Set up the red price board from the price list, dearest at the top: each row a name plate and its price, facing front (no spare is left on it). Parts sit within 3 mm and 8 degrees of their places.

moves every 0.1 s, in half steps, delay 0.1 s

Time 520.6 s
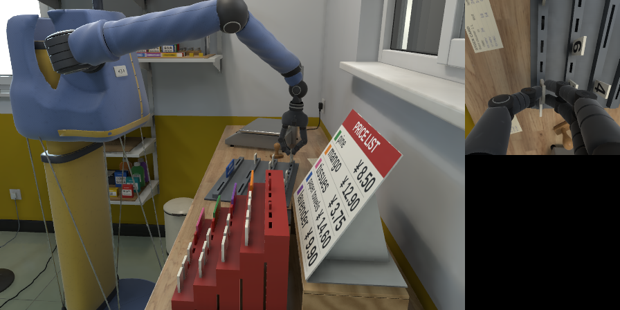C518 R561621651494600502404494528000t500490676i515512678m485513677e493485581

R476464403500532500500
R474464399498534501500
R473468402499536503500
R475468406499538503500e467488408
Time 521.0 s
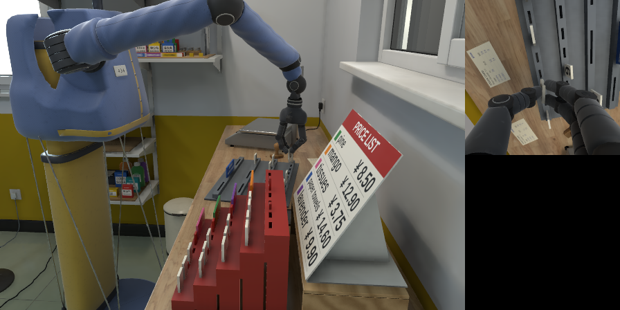C518 R556614631495600503413494549000t500490676i515512678m485513677e488479560

R476468407499538503500e466490413
R477468409498536501500e464490417
R478470411500536500500e462494418
R479470413499538503500
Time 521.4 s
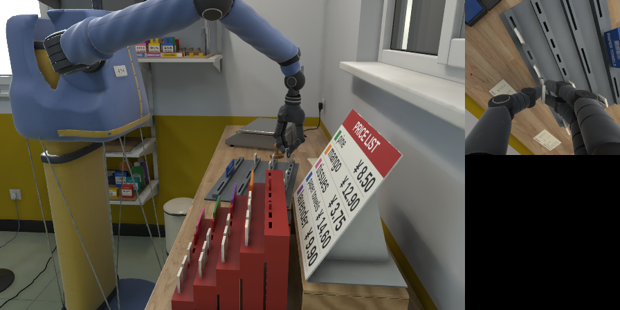C518 R551607610496600505430494571000t500490676i515512678m485513677e480476539

R482468413499538503500
R484468417498536501500
R484468417498536501500e458496436
R485468418500538500500e460496442
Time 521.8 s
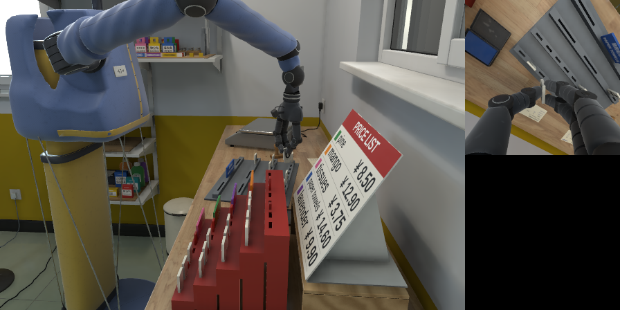C518 R547601590497600506453494588000t500490676i515512678m485513677e470474522

R484470421500538500500e458496443
R484470421498536501500
R489468421499536503500
R489468421501538502500
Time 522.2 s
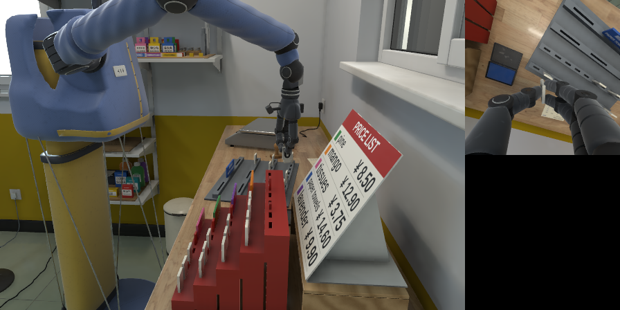C518 R544595572499600506479493598000t500490676i515512678m485513677e460472508

R489470421498538501500e458500455
R487472422498536501500e459496461
R488470424498536501500e459500461
R487470422498538501500e462504462
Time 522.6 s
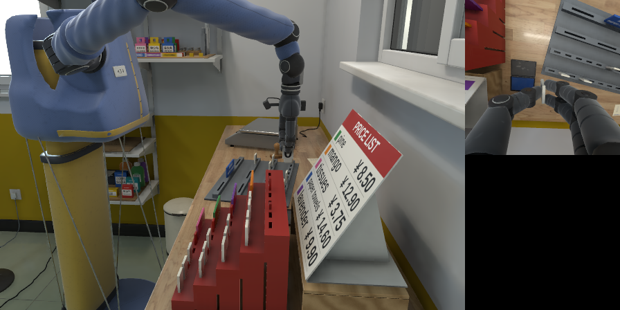C518 R542589554500600507507493599000t500490676i515512678m485513677e450472498

R487474422498538501500e460504463
R487476422500536500500e462504466
R487476422498536501500e463506468
R487476422498538501500e464506470
